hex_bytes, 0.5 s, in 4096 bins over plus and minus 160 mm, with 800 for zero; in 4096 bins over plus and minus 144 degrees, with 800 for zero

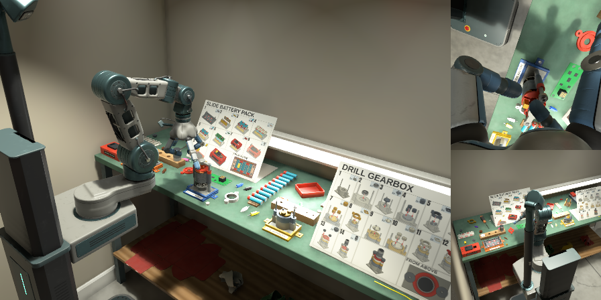R -154 634 1320, 1 100 0, 88 0 47, 22, tips 0 -20 127, 124 0 138, 0 20 127, -124 0 138. Base. Camera 791, 1 41 91, 100 -1 0

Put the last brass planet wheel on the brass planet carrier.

C9D5B3A198007FD6E1DE1800800800800800800800800800800800800800800800
